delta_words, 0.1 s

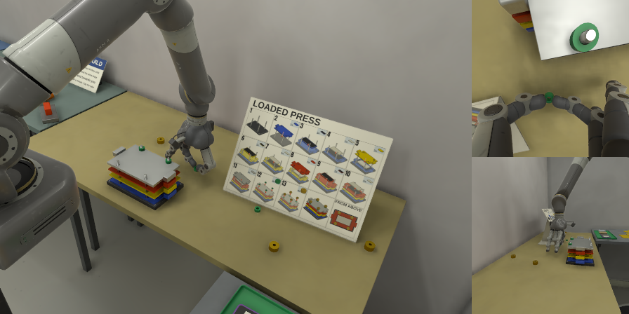R -76 758 985, -1 100 2, -70 -2 71, 9, tips 0 -19 159, 30 108 170, 0 13 161, -30 95 176. Base. Camera 794, 4 58 81, 100 -7 0

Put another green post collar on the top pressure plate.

R left 10 up 24 cw 1 close 9t500510495i500500500m500485492r500500500 B500500500
